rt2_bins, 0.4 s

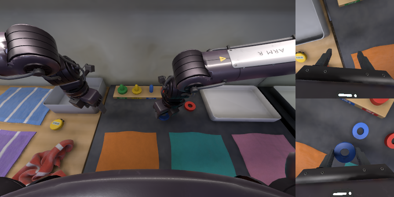R 381 -73 87, 15 8 -99, 44 -90 0, 59. L 382 226 132, 9 -3 -100, -34 -94 0, 73. Base. Head 0 52. Camera 129 1 522, 61 0 -79, 0 -100 0

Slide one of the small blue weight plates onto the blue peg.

0 173 140 139 128 127 109 141 128 128 128 128 128 128 87 128 128 128 128 128
